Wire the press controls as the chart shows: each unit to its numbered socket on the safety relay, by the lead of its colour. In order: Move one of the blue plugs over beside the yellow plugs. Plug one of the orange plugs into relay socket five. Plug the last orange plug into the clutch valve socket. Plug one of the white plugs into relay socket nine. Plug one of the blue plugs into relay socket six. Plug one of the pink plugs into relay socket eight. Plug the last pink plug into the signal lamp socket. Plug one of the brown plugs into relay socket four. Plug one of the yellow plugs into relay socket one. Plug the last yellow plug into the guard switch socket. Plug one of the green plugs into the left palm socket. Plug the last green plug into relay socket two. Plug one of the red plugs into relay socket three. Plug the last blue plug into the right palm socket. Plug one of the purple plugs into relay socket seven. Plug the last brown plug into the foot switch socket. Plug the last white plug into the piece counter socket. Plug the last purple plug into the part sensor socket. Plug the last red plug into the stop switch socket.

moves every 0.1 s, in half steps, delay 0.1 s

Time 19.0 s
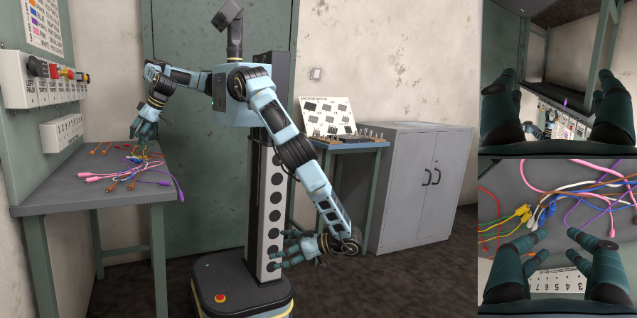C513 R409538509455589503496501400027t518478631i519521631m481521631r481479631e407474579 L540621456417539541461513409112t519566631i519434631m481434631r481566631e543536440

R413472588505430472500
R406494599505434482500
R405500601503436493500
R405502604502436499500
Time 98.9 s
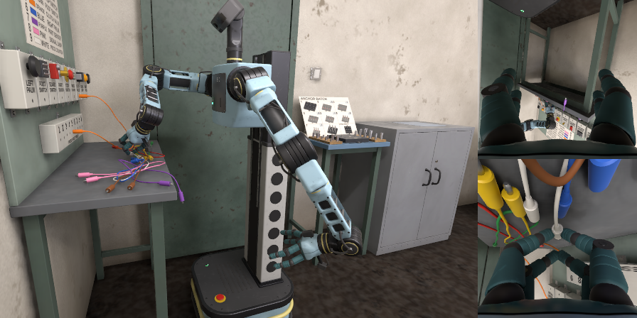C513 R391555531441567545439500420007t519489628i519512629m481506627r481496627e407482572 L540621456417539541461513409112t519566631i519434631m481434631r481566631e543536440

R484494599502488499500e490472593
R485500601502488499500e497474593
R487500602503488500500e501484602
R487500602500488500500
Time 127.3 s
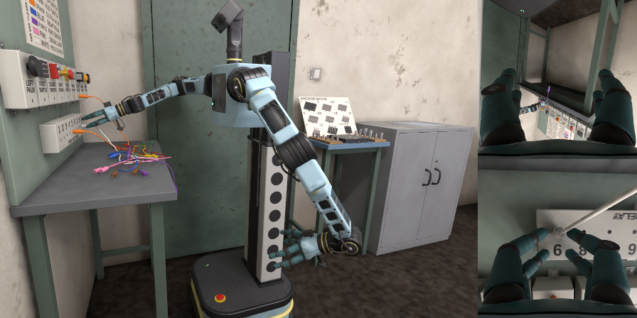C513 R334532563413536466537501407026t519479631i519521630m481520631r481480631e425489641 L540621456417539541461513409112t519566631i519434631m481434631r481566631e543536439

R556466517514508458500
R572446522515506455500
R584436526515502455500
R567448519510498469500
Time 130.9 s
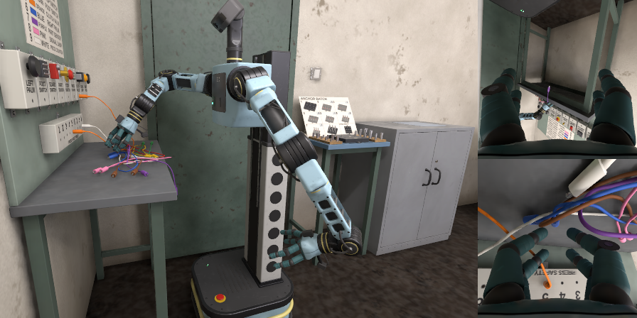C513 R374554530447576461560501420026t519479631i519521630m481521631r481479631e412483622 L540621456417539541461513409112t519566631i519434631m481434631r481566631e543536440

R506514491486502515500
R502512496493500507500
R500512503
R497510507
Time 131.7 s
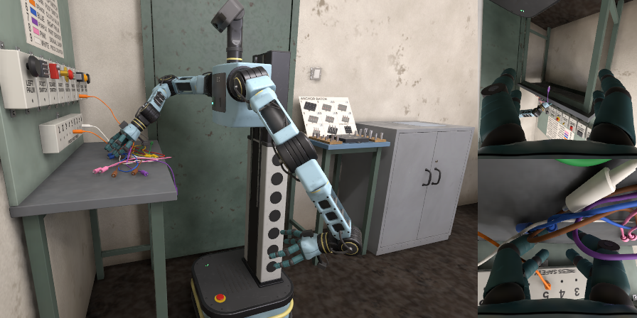C513 R374558529440567456559500419026t519479631i519521630m481521631r481479631e412490623 L540621456417539541461513409112t519566631i519434631m481434631r481566631e543536440

R499510506
hold
R500504503t499500500
hold
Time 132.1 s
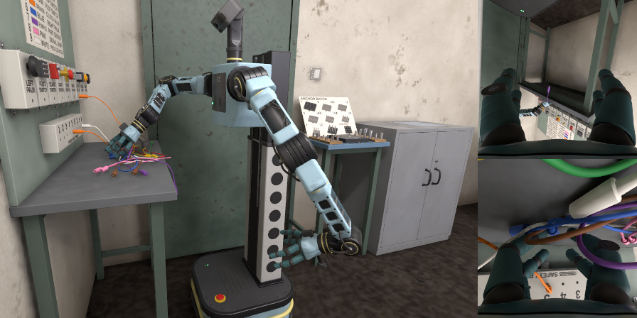C513 R374560530440567456559500419026t519479631i519521630m481521631r481479631e412491623 L540621456417539541461513409112t519566631i519434631m481434631r481566631e543536440

hold
Rt500499500
hold
hold
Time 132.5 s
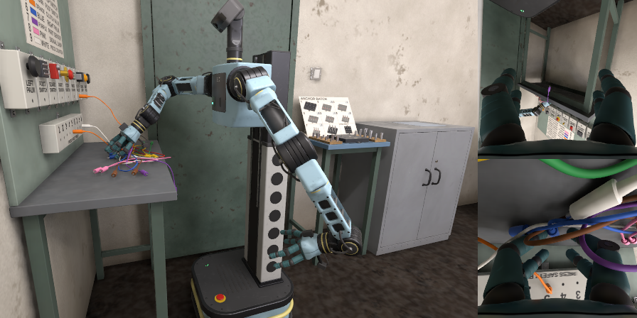C513 R374560530440567456559500419026t518479631i519521630m481521631r481479631e412491623 L540621456417539541461513409112t519566631i519434631m481434631r481566631e543536440

hold
hold
hold
hold
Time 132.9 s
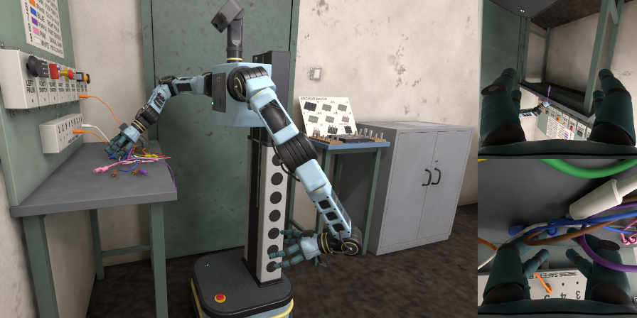C513 R374560530440567456559500419026t518479631i519521630m481521631r481479631e412491623 L540621456417539541461513409112t519566631i519434631m481434631r481566631e543536440

Rt501500500
Rt501511500i500490500m500489500r500511500
R500500503t500506498i500492498m500490497r500509497
R499500506t500515494i500478491m500477490r500523490
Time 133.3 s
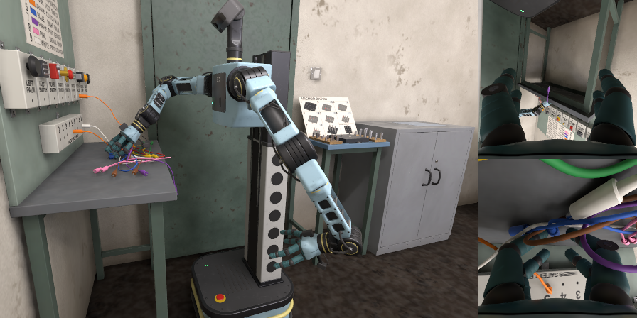C513 R374560530440567456559500419018t519483631i519517631m481517631r481482631e412491623 L540621456417539541461513409112t519566631i519434631m481434631r481566631e543536440

R497500507t500523488i500466480m500466479r500534480
Rt500519492i500473486m500475487r500525487
Rt500512496i500482493m500489496r500511496
Rt500509497i500485494m500493497r500507497
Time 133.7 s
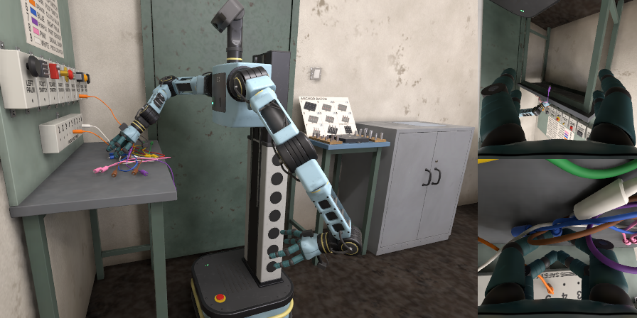C513 R373560530440567456559500419008t519488629i519512629m481505626r481495626e412491624 L540621456417539541461513409112t519566631i519434631m481434631r481566631e543536440

R501502502m500492497r500508497
Rt500510497i500484493m500491496r500509496
hold
hold
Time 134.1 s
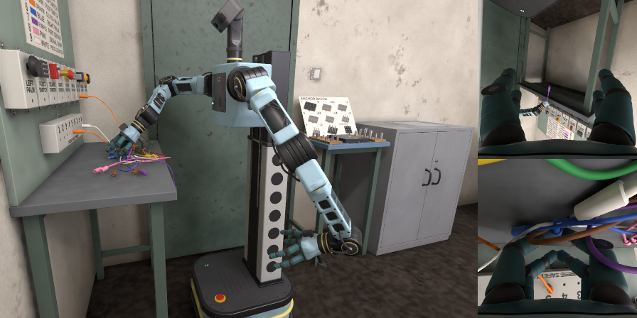C513 R373560531440567456559500419009t519488630i519513630m481505628r481494627e412491624 L540621456417539541461513409112t519566631i519434631m481434631r481566631e543536440

Rt500513494i500479490m500487493r500514493
R501494502t500516493i500475488m500483491r500517491
R501476502t500518491i500472485m500479488r500520488
R500458500t500517492i500473486m500481489r500519489e503476505
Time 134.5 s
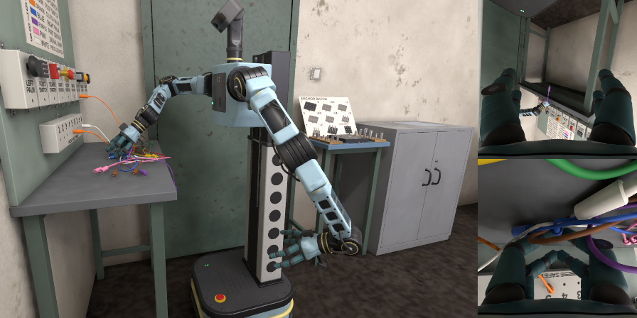C513 R373560531440567456559500419008t519488630i519512630m481505628r481495627e412491624 L540621456417539541461513409112t519566631i519434631m481434631r481566631e543536440

R500444500498502501500t500511496i500482492m500489495r500511495e505468507
R498424501498510501500i500483492m500490495r500510495
R497398502500520503500
R484384502500528503500t500512495i500481491m500488494r500512494
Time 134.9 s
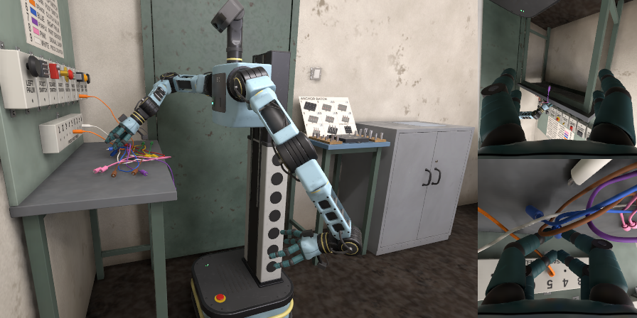C513 R373549531439567458556500417009t519488630i519513630m481505628r481494628e413486625 L540621456417539541461513409112t519566631i519434631m481434631r481566631e543536440

R463390499498534504500t500515493i500477488m500484491r500516491
R442422502498534504500t500517492i500473486m500481489r500519489
R429468504498526504500t500519490i500470482m500478486r500522486
R424504507500516503500t500521489i500467479m500475483r500525483e488498476
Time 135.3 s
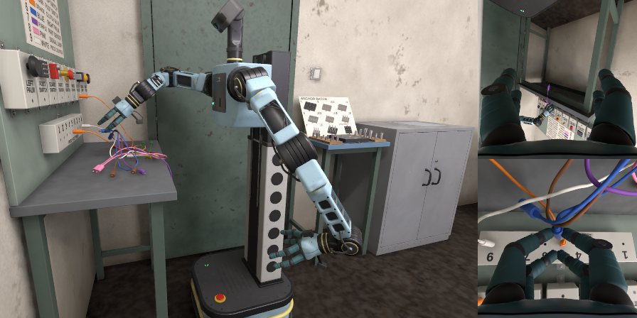C513 R365532531430565470539500408008t519488630i519512630m481505628r481494628e412479622 L540621456417539541461513409112t519566631i519434631m481434631r481566631e543536440

R424524510500510503500t500523487i500464476m500473480r500528480e488506476
R438524509
R466514507
R488506504
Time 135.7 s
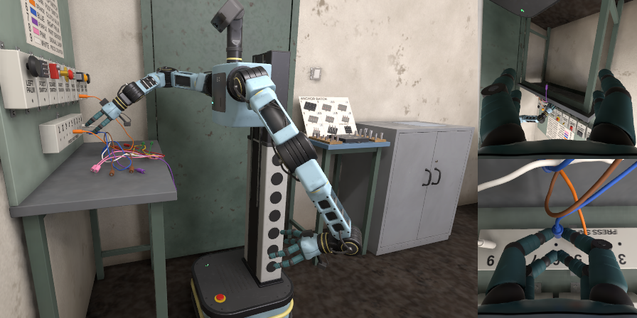C513 R353535532428565474534500406007t519489629i519512630m481505628r481495628e410480618 L540621456417539541461513409112t519566631i519434631m481434631r481566631e543536440

Rt500521489i500467479m500475483r500525483
Rt500515493i500474486m500483490r500517490
Rt500509496i500482492m500491495r500509495
hold
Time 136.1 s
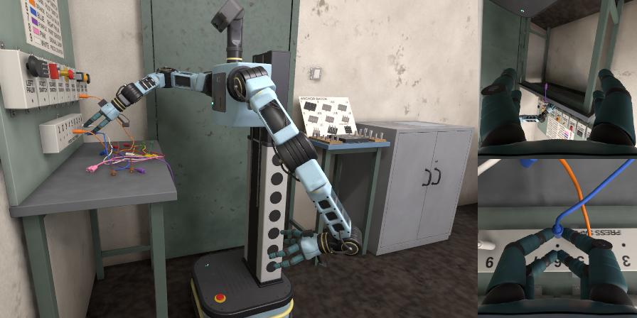C513 R352536532428564474534500406008t519489629i519513630m481505628r481495628e410480618 L540621456417539541461513409112t519566631i519434631m481434631r481566631e543536440

Rm500490495
Rr500510495
hold
hold
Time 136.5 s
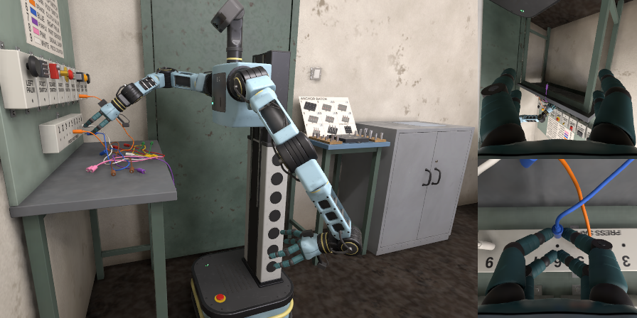C513 R352536532428564474534500406009t519488630i519513631m481505628r481494628e410480618 L540621456417539541461513409112t519566631i519434631m481434631r481566631e543536440

hold
hold
hold
hold
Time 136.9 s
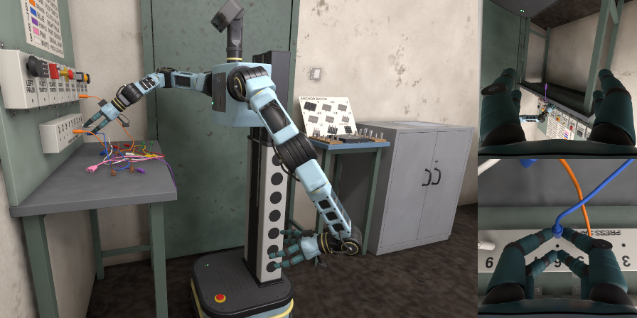C513 R352536532428564474534500406009t519488630i519513631m481505628r481494628e410480618 L540621456417539541461513409112t519566631i519434631m481434631r481566631e543536440

R493488500495502513500
R483478497492504523500
R479480495493502522500
R479488495
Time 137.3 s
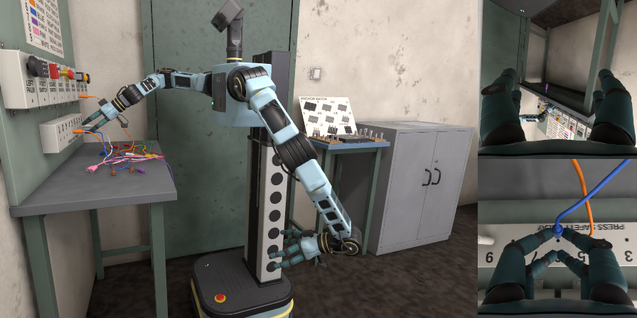C513 R350534532422557474532500405009t519488630i519513631m481505628r481494628e410481618 L540621456417539541461513409112t519566631i519434631m481434631r481566631e543536440

hold
R494498499498500501500
hold
R501498502
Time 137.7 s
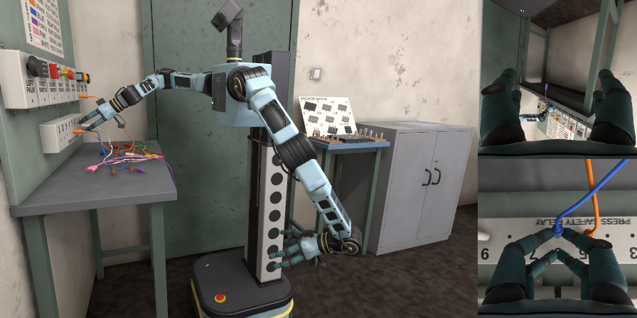C513 R347533531421555473532500405009t519488630i519513631m481505628r481494628e409482617 L540621456417539541461513409112t519566631i519434631m481434631r481566631e543536440

hold
hold
hold
hold
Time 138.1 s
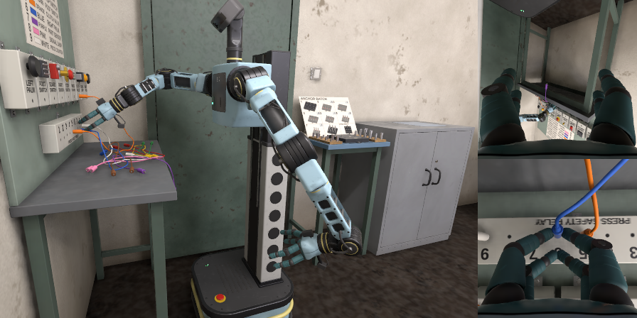C513 R347533531421555473532500405009t519488630i519513631m481505628r481494628e409482617 L540621456417539541461513409112t519566631i519434631m481434631r481566631e543536440

hold
hold
hold
hold
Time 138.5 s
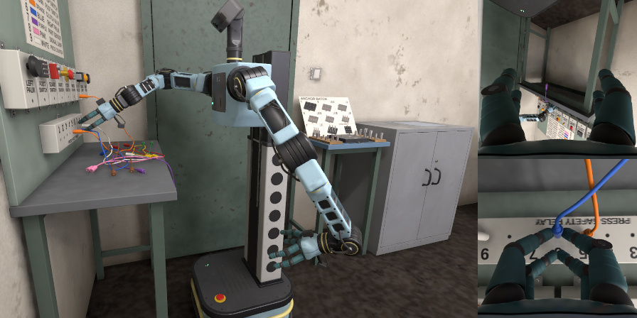C513 R347533531421555473532500405009t519488630i519513631m481505628r481494628e409482617 L540621456417539541461513409112t519566631i519434631m481434631r481566631e543536440

R497498500498500501500
R492498499
R488498496500500503500
R488498496500500503500
R494498499495500511500
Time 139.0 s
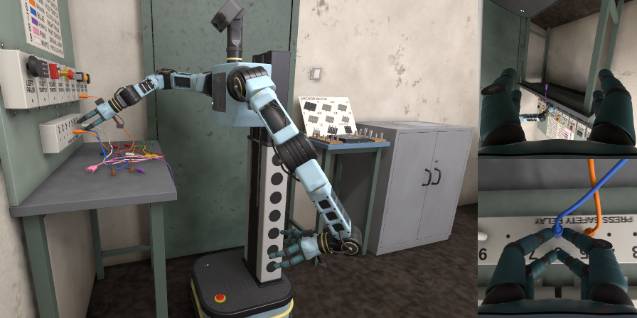C513 R346533530420554473532500405009t519488630i519513631m481505628r481494628e409482617 L540621456417539541461513409112t519566631i519434631m481434631r481566631e543536440

R501498502494500519500t499510497i501481491
R504498502492500520500
R504498502494500516500
R501498502495500511500t500511495i501480490m500488494r500512494
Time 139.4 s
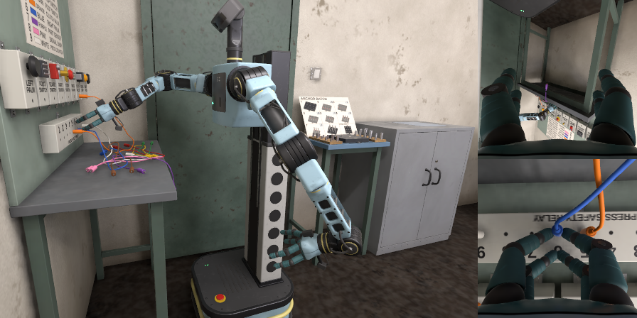C513 R345532530416546471532500405009t519488630i519513631m481505628r481494628e409484617 L540621456417539541461513409112t519566631i519434631m481434631r481566631e543536440

R498498501t500510496i501482491m500490495r500510495
R492498499t500511495i501481490m500489494r500511494
R488498496t500513494i501477488m500486492r500514492
Rt500516493i501474486m500482490r500518490
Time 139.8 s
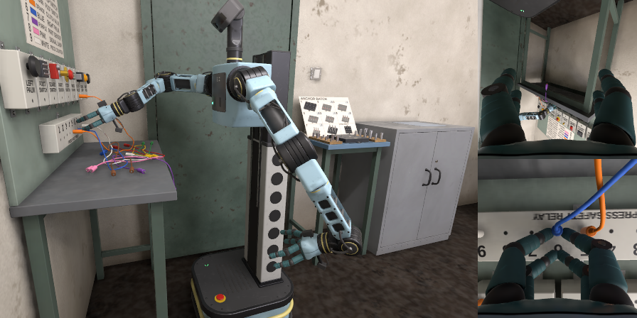C513 R345532530414542471532500405008t519488630i519512630m481505628r481494628e409486617 L540621456417539541461513409112t519566631i519434631m481434631r481566631e543536440

R492498499t500519491i501470482m500478486r500522487
Rt500521489i501467478m500475483r500525483
Rt499523487i501464475m500472479r500528480
Ri501464475
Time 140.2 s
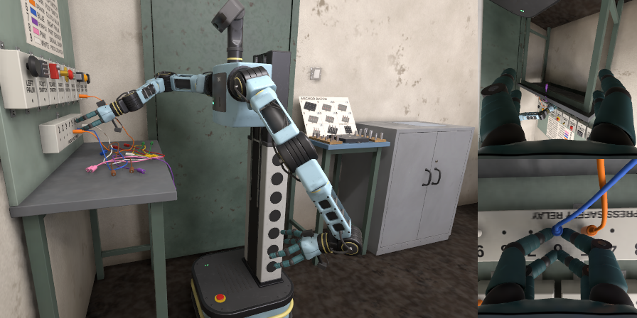C513 R345532530414542471532500405007t519489630i519512630m481505628r481495628e409486617 L540621456417539541461512409112t519566631i519434631m481434631r481566631e543536440

Ri501464475
Ri501464475
Rt500518491i501470481m500477485r500523485
R497500500t500507497i500487494m500491495r500509495
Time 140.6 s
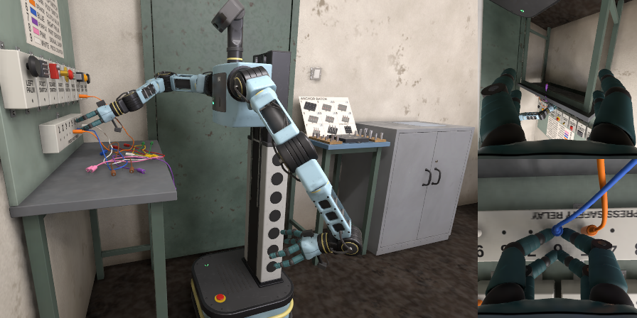C513 R345532530414542471532500405007t518489629i519512630m481505628r481495628e409486617 L540621456417539541461512409112t519566631i519434631m481434631r481566631e543536440

R501500502t500499500i500501500m500501500r500499500e499494496
Rt500497500i500503500m500503500r500497500
Rt500497500i500504500m500503500r500497500
R504506502
